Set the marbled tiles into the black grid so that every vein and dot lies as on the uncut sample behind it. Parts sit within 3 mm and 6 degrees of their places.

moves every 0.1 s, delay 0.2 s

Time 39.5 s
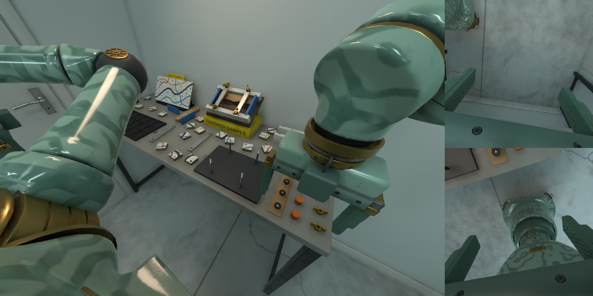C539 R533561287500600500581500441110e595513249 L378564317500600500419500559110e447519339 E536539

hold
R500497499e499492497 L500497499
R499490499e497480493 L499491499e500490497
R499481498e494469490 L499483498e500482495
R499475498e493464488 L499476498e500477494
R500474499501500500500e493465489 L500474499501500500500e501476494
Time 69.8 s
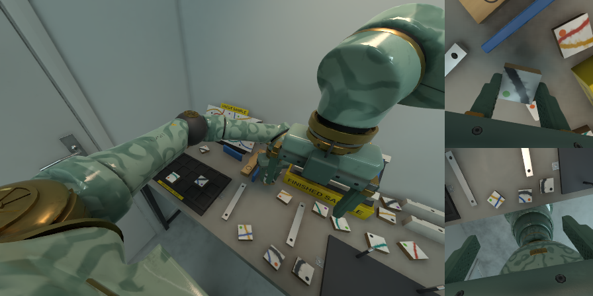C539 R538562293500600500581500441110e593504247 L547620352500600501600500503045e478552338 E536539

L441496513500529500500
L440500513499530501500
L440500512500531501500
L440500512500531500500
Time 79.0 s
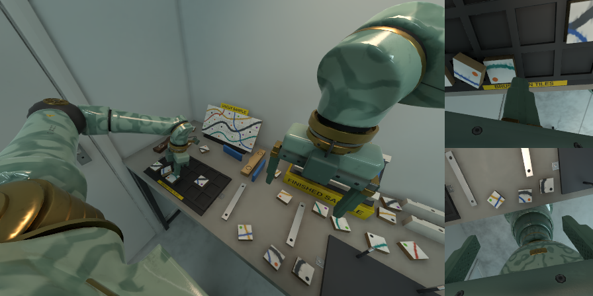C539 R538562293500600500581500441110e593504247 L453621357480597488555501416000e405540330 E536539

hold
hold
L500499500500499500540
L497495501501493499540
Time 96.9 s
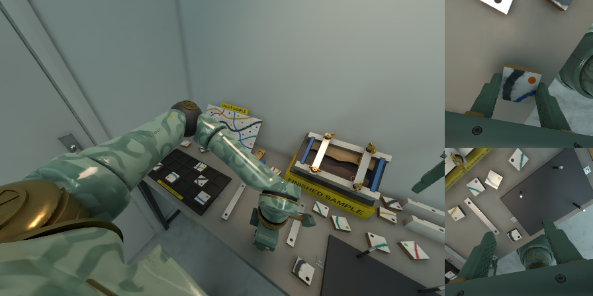C539 R601562287500600500552500414064e616509216 L526622300501600499476500403045e468546342 E536539

L465498537501455501500
L465498537500455500500
L465499536500455500500
L465499536501455501500
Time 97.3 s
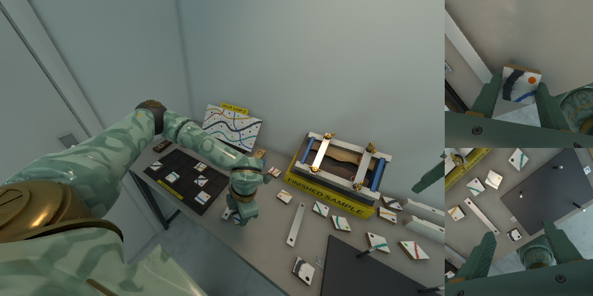C539 R601562287500600500552500414064e616509216 L513621314500600500536500407045e449547344 E536539

L465499536501456501500
L465499536500456501500
L465500536500456501500
L465501536501455501500e471496487
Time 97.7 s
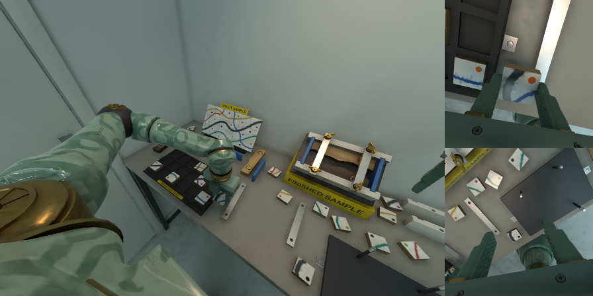C539 R601562287500600500552500414064e617509216 L497621331501600500587500452045e427548340 E536539

L466501536501455501500
L466501536500456500500
L466502535500457500500
L469504532501460501500
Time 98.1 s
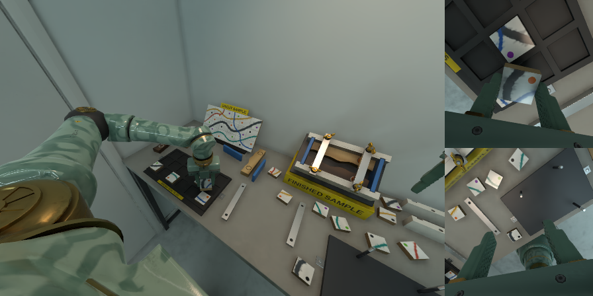C539 R602562287500600500552500414064e617509216 L480622349500600500596500527045e411548333 E536539

L474505527501466501500
L481507519501476500500
L488507512500486500500
L495504505500493500500
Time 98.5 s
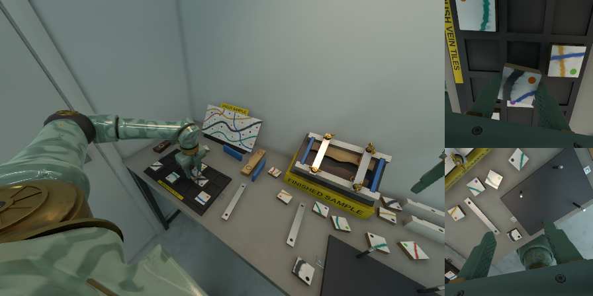C539 R602562287500600500552500414064e617509216 L467624363500600500566500575045e406548330 E536539

L499501501
hold
hold
hold
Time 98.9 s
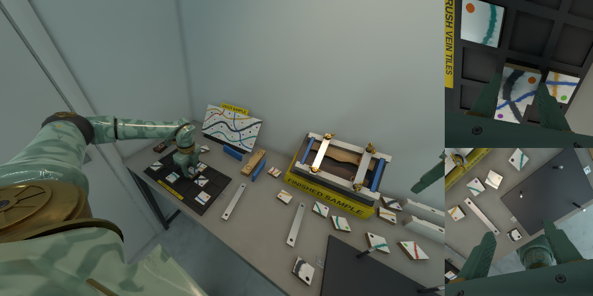C539 R602562287500600500552500414064e617509216 L465626365500600500559500581045e406548330 E536539

hold
L501499499
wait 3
L500505500
L500510500
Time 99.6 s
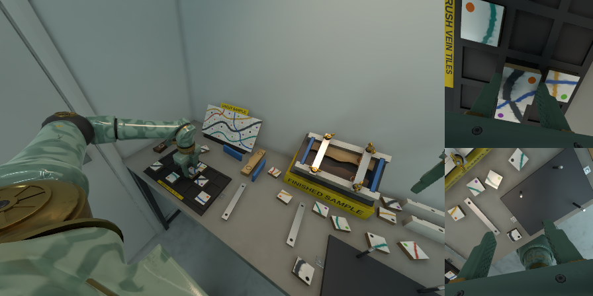C539 R602562287500600500552500414064e617509216 L465626365500600500559500581045e406548330 E536539

L499512500
L499511500
L500508499
L500504500500501500510
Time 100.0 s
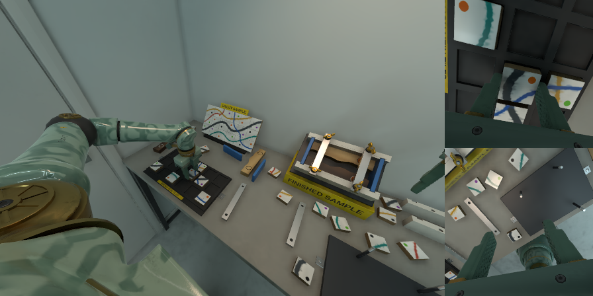C539 R601562287500600500552500414064e617509216 L465630365500600500559500581045e407550330 E536539

L500502500500501500505
L500500500
L500490499
L502481498500501500500
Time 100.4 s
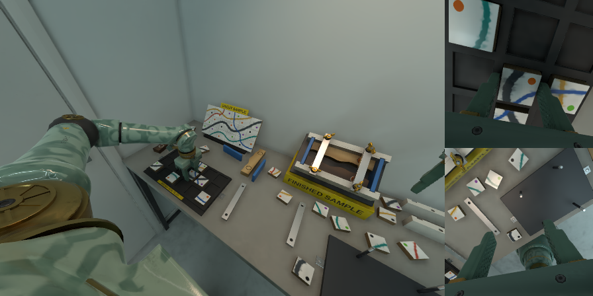C539 R601562287500600500552500414064e617509216 L465632365500600500560500580050e408551330 E536539

L510482490500505500500
L520487481500510500514
L532491471500516500500e512498508
L540494462500521500500e520500512
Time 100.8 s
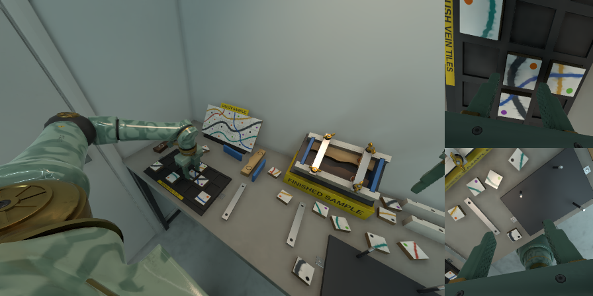C539 R602562287500600500552500414064e617509216 L468625362500600500564500577055e407549330 E536539

L543495460500522500500e525503514
L544497459499522500500e532505516
L543498459499522500500e537504516
L543498460500522499500e541505514
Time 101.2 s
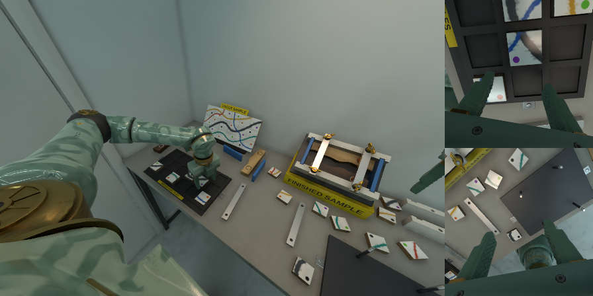C539 R602562287500600500552500414064e617509216 L486623346500600501584500554064e415549335 E536539

L543498459500522499500
L544499459499522500500
L544499459499522500500
L543500459500522499500
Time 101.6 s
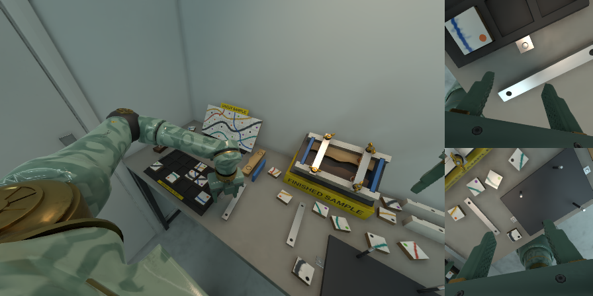C539 R602562287500600500552500414064e617509216 L505622328500600501598500522064e433552341 E536539

L543500459500522499500
L543500460499522500500
L543500459499523500500
L543500459500522499500
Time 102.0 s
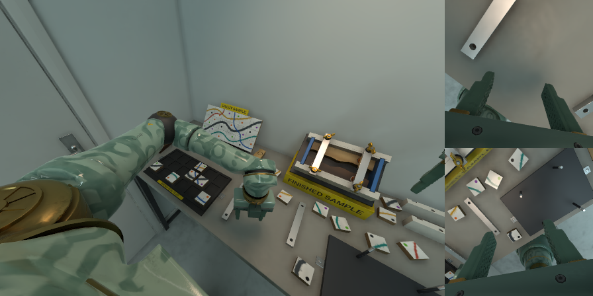C539 R602562287500600500552500414064e617509216 L527623307499600500599501484064e465554341 E536539

L543501460500522499500
L543502460499522499500
L539504464499519499500
L532505470499516499500
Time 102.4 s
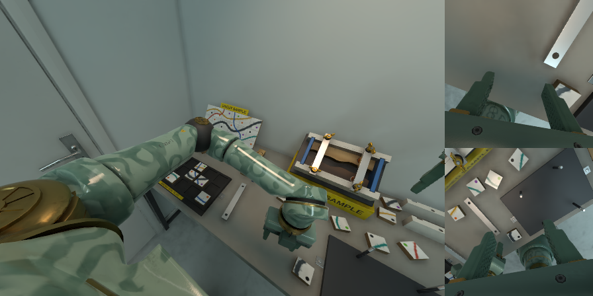C539 R601562287500600500552500414064e617509216 L546623289499600500587501451064e490555332 E536539

L523506479500512499500
L514507487500507499500
L506504494500503499500
hold
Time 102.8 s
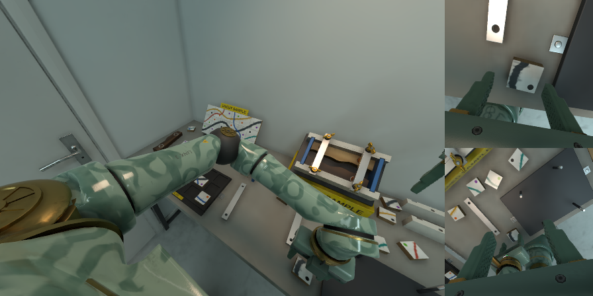C539 R601562287500600500552500414064e616509216 L556626280499600501577501436064e501556324 E536539

hold
hold
hold
hold
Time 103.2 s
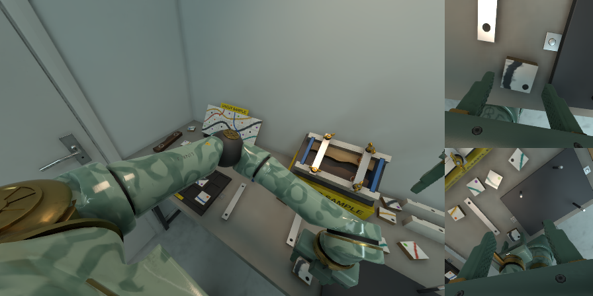C539 R601562287500600500552500414064e617509216 L557626279500600501576500435064e502556322 E536539

L499500501
hold
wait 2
L500506500499501500500
L500512499
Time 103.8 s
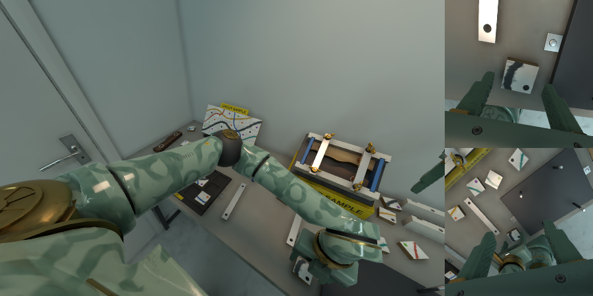C539 R602562287500600500552500414064e617509216 L557627279500600501576500435064e502556322 E536539

L500514499
L500511500
L500507500
L500503499500501500472
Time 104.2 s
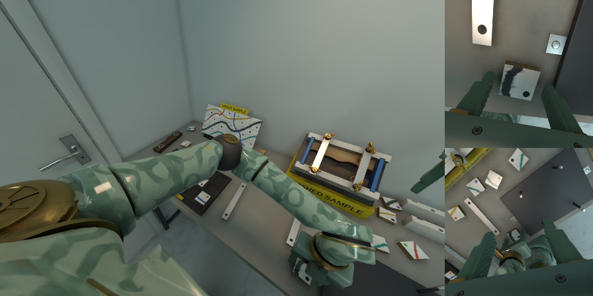C539 R601562287500600500552500414064e617509216 L557632279500600500575500434064e502560322 E536539

L500501499
hold
hold
L499498500500500500490
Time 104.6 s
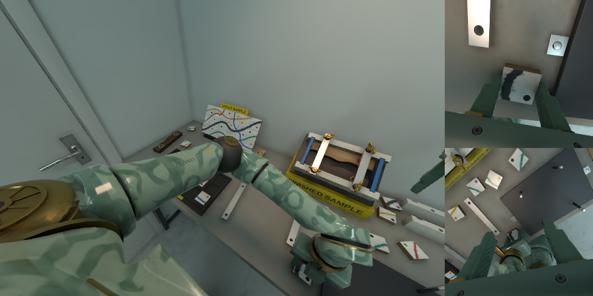C539 R602562287500600500552500414064e617509216 L557633279500600500575500433045e502560321 E536539

L499491500500500500490
L498483501
L490482509500504499500
L479484519500508500500
L467488529500513500500
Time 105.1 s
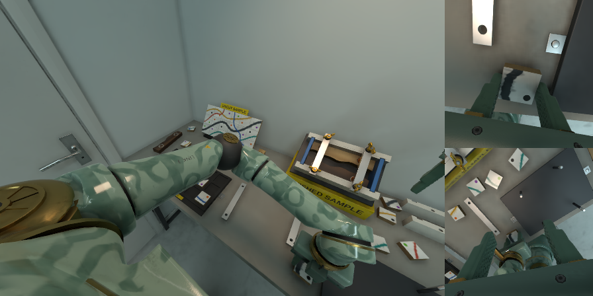C539 R601562287500600500552500414064e616509216 L556628279500600500574500433045e500557324 E536539

L459491537500517500500
L455494540500518501500
L455495540500518501500
L455496540500518501500
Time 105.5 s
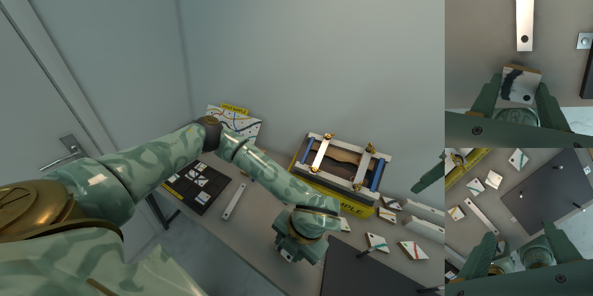C539 R601562287500600500552500414064e617509216 L544624291501600500561499421045e488551334 E536539

L455498541500518500500
L454499541500519500500
L454498541500519501500
L455498540501518501500
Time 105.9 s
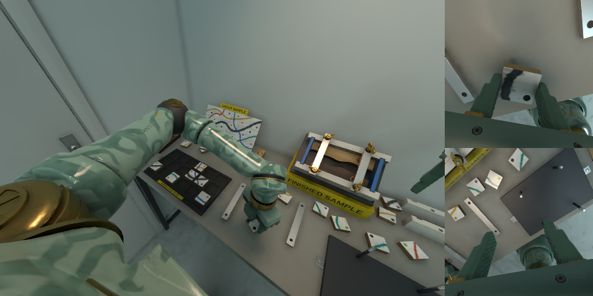C539 R602562287500600500552500414064e617509216 L522622311501600499533499406045e457543343 E536539

L455499540501518500500
L454499541500518500500
L455500541500518501500e454490489
L455500541500518501500e459492487
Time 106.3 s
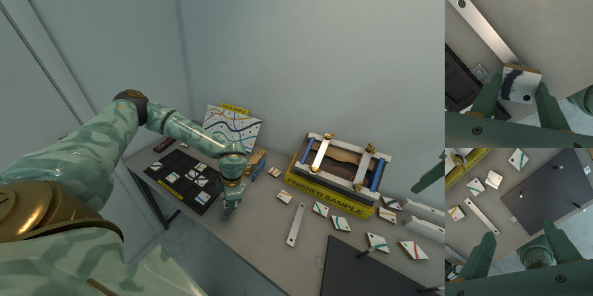C539 R602562287500600500552500414064e617509216 L504621327501600500509500400045e439540343 E536539

L455500541501518501500e460496485
L455501540501518500500e465504484
L455501540500518500500e469507484
L454501541500518501500e475503486
